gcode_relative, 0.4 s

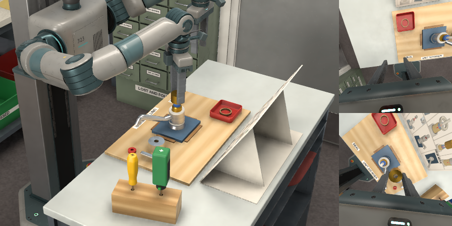R 585 -137 186, 0 -1 -100, 76 -64 1, 46. L 500 168 210, 0 0 -100, 1 -100 0, 58. Camera 1344 -1508 1150, -42 72 -55, 86 51 1

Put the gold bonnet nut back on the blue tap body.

T1 G91 G1 X-18.4 Y33.9 Z-13.5 A0.1 B-0.2 C2.8 S36.3
T2 G91 G1 X0.1 Y0.4 Z-0.1
